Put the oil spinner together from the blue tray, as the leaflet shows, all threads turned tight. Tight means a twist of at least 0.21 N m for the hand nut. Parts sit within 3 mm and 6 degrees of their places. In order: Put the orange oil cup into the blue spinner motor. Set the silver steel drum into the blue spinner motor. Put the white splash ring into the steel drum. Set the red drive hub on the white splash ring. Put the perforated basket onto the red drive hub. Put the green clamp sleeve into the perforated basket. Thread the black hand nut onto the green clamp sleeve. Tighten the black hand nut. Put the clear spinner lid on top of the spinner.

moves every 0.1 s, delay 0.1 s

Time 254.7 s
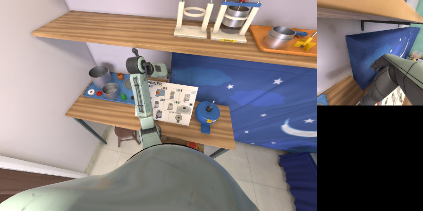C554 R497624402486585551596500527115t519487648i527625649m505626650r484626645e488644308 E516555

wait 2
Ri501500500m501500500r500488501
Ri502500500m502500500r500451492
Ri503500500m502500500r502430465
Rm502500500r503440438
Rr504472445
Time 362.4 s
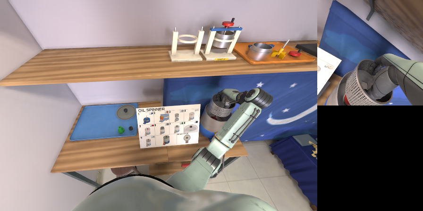C547 R599636379501599516506484598067t520521649i530612650m508602651r487548580e549635293 E470547

R500501499
hold
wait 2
Rm496540491
hold
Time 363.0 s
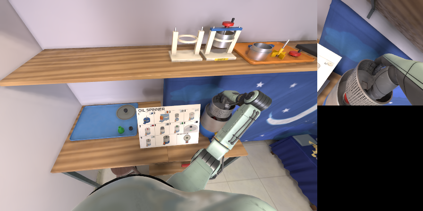C547 R600638379502599516506484598067t520521649i530612650m508602651r487548580e549635293 E470547

hold
R499504500
R499510500500499501500
R499515500500499502500m498541491
R499518499
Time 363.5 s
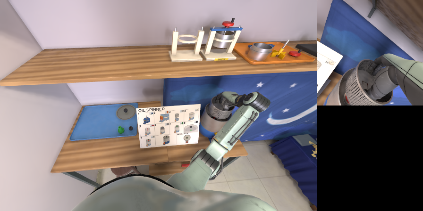C547 R600641379501599516505484599067t520521649i530612650m507602651r487548580e549636292 E470547

R499522499
R499525500500500500500
R499527500
R500526499m498542491
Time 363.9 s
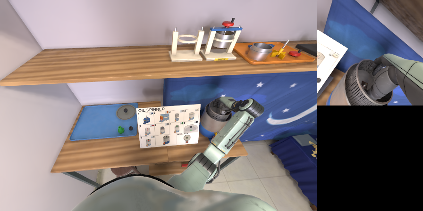C547 R599650379500599516505484599067t520521649i530612650m508601651r487548580e546640290 E470547

R500521499m498542491
R500514499m498542491
R500509500
R500507500
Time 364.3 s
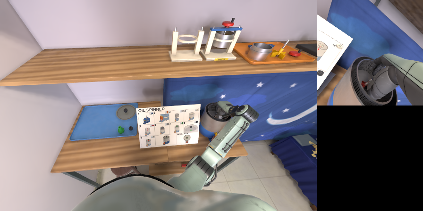C547 R599660379500599516505484599067t520521649i530612650m508602651r487548580e544643288 E470547

R500506500
R499506499
R499505499
R500503500m498543491
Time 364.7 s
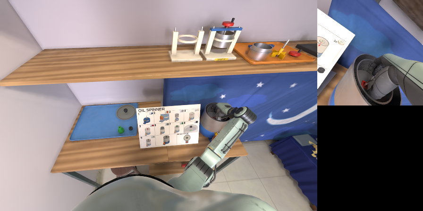C547 R599663379500599516505484599067t520521649i530612650m508602651r487548580e543644287 E470547

R500501500
hold
Rm498543491
hold
Rt501474498i500497500m500515498
R500500501t500483499i500494500m500499499
Rt500488500i500491501m500492499
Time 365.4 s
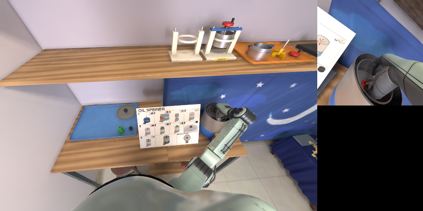C547 R599664379500599516505484599066t520521649i530611650m508602651r487548580e542644287 E470547

R499501501t500495499i500490500m500493499
R499502500499501501500t500499499i500489500m500495500
R500501500t500504500i500489500m500495500
R500501501500500500500t500507500i500489500m500496500
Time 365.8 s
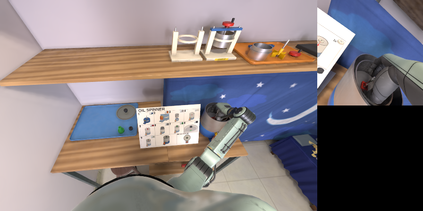C547 R599664379500599516506484598059t519516649i530599650m508590650r487548580e543644287 E470547

Rt500509500i500490500
R500500500t501511498i500496499m500494498r500500499
Rt502522495i499491498m499489497r500500496
Rt500499500i500498500m500501500r500500501
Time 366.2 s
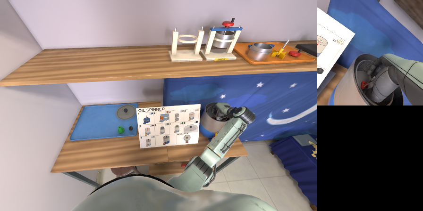C547 R599664380500599516506484599041t520526648i530587650m508585649r487548579e543643287 E470547

Rt499497501i500500501m500503501r500500501
Rt499490502m500507502r500500502
hold
Rt500498501
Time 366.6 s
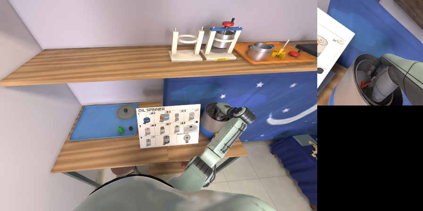C547 R599664380500599516506484598037t520528648i530585650m508584649r487548579e543643287 E470547

hold
hold
R500491500t500502500i500499500
R500481500t500501500m500499500
R500470500
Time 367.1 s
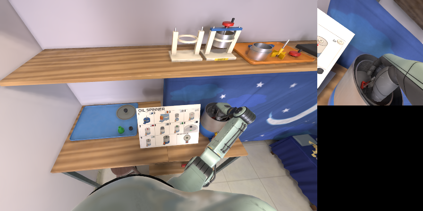C547 R599663380500599516506484598040t519527649i530586650m508586650r487548579e543643287 E470547

R498463500
R493465500501500499500
R486471500503500499500
R476472500505500499500
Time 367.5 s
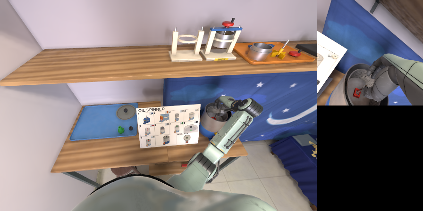C547 R598648380501598517506483598038t519527649i530585650m508585650r487548579e545640290 E470547

R467471500507500498500
R459473501508501498500
R454476501509501498500
R451480501508501498500
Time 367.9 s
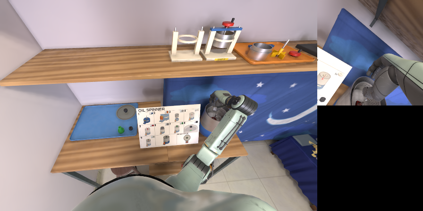C547 R585636380504596527506473596038t519527649i530585650m508585650r487548579e539644289 E470547

R449485501507500499500
R448489501506500499500
R448492502506500499500
R448494502505499500500
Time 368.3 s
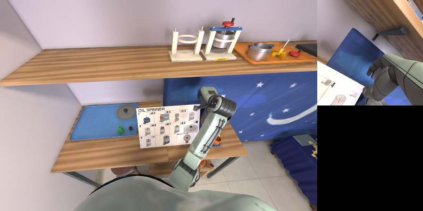C547 R563628381508592538506462592038t519527649i530585650m508585650r487548579e527652287 E470547

R448496501504499500500
R448496502503499500500
R448497502502499501500
R448497501501498501500
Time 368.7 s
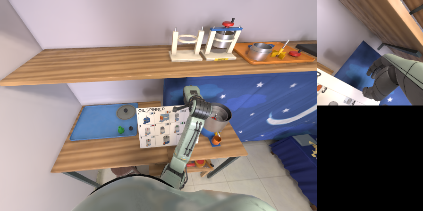C547 R539626383508589544505455589038t519527649i530585650m508585650r487548579e514657284 E470547

R448497501500498501500
R448497502500498501500
R448497502499498502500
R448497501498498502500
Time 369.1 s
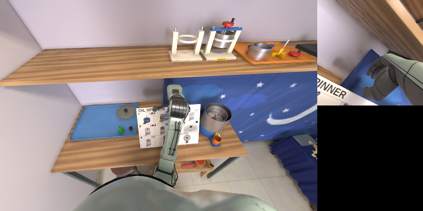C547 R516624383506589545504455589038t519527649i530585650m508585650r487548579e504659284 E470547

R448498500498497502500
R448498499498497502500
R448498499497498502500
R448500498496498501500
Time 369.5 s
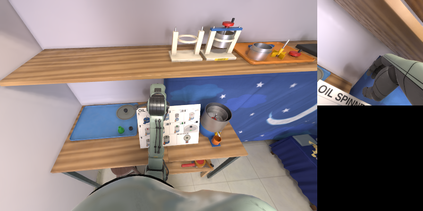C547 R493623383502590543502457590038t519527649i530585650m508585650r487548579e494658287 E470547

R448503497496498501500
R449507496496498501500
R450512495495498501500
R454520495495498501500
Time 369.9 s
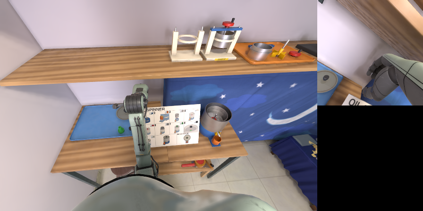C547 R470625382500593537501463593038t519527649i530585650m508585650r487548579e483657289 E470547

R458528495495498501500
R464536495495497501500
R468540495495497501500
R471543495494497501500
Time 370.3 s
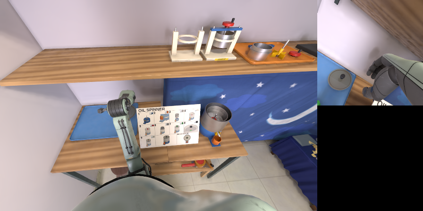C547 R451637380499595530498470595038t519527649i530585650m508585650r487548579e477658284 E470547

R473544496494498500500
R475545496494498500500
R476545496493498500500
R478547495493498499500
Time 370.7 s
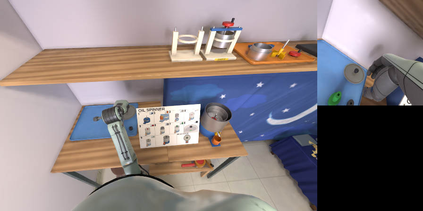C547 R438657377498598521495479598038t519527649i530585650m508585650r487548579e476661277 E470547

R479546496494498499500
R483542497494498499500
R487536497495498500500
R491525498497499500500
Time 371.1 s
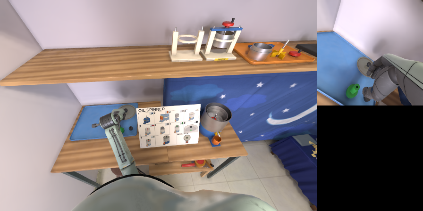C547 R429677375499600510492490599038t519527649i530585650m508585650r487548579e475662274 E470547

R495515499
R498506499499500500500
hold
hold
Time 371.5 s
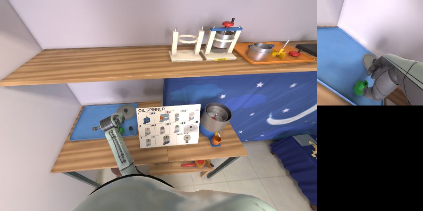C547 R426685374500600506491494599038t519527649i530585650m508585650r487548579e475662273 E470547

hold
hold
R500500500
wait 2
R500506501501500500500
R500513501
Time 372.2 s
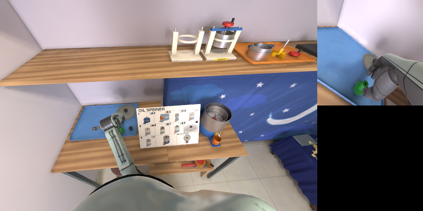C547 R426685375499600507491493599038t519527649i530585650m508585650r487548579e475662273 E470547

R500519500
R500521500
R500517500
R500511500
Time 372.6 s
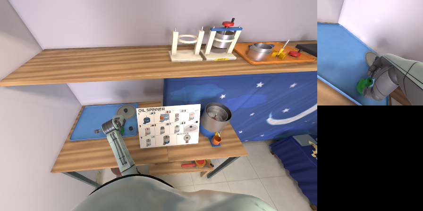C547 R426693375500600507491493599038t519527649i530585650m508585650r487548579e476663271 E470547

hold
hold
hold
R500501500t500504500i501496500m500497500
Rt500505500i501495500m500496500
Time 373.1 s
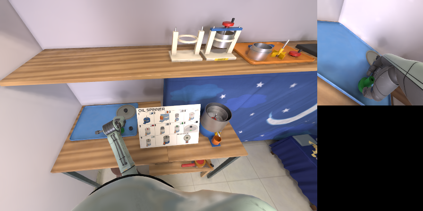C547 R426695375499600507491493599038t519527649i530585650m508585650r487548579e477663270 E470547

R500501500t500505500i500495500m500496500
Rt500505500i500495500m500496500
Rt500505500i500495500m500496500
Rt500505500i500495500m500496500
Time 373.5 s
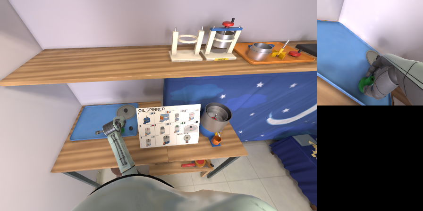C547 R426696375500600507491493599027t520533649i531579650m508580650r487548579e477663270 E470547

Rt500504500i500494500m500496500
Rt500505500i500494500m501496500
Rt499500500i500499500m501496500
Rm500495500
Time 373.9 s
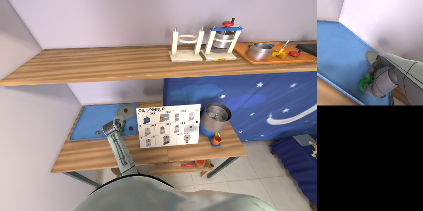C547 R426696375499600507491493599018t520537649i531573651m508575650r487548579e477663270 E470547

Rt500504499i499496499m500499500
Rt501510498i499494499m500499499r500500498
Rm500500499r500500496
Rm500498499
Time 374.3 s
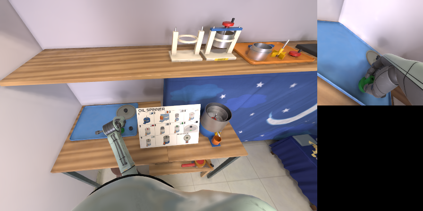C547 R426696375499600507491493599016t519537649i531572650m508574650r487548579e477663270 E470547

Ri499495498m499497498r500500496
Rt502509497r500500497
R500499500r500500497
R501492499r500501497
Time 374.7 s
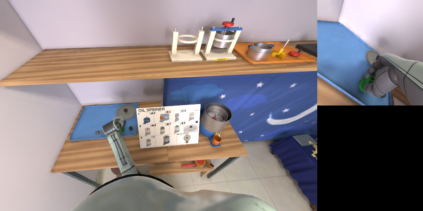C547 R426696375499600507491493599015t519538649i531572650m508574649r487548574e477663270 E470547

R502483498r500501497
R507473493502502499500t502509498i499494498m500496499r500501497
R513465486504505499500r500501497
R520463478504507498500t503510498r500501498
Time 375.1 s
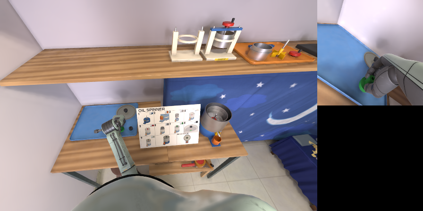C547 R427690374500600508491492599015t519539648i531572650m508574649r487549571e477663270 E470547

R525464474504508497500t503512497i499494498r500502499
R528467472505509496500r500502499
R530470472505510495500
R532471472504511494500
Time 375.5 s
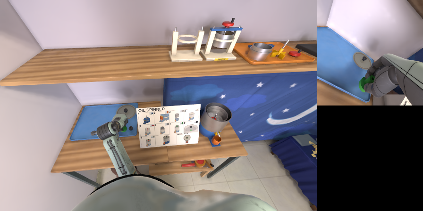C547 R438673363505599516504484599015t519539649i531572650m508574649r486551568e480665263 E470547

R533472473503512493500
R535473476503513493500
R539475482502514493500
R543479491502514492500
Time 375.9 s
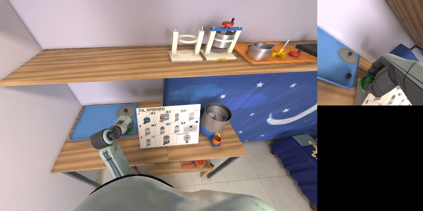C547 R453660352516596521519476595015t519539649i531572650m508574649r486552567e483666257 E470547

R546483500502514492500
R548487506501514493500
R549489511501513494500
R549490513501511495500
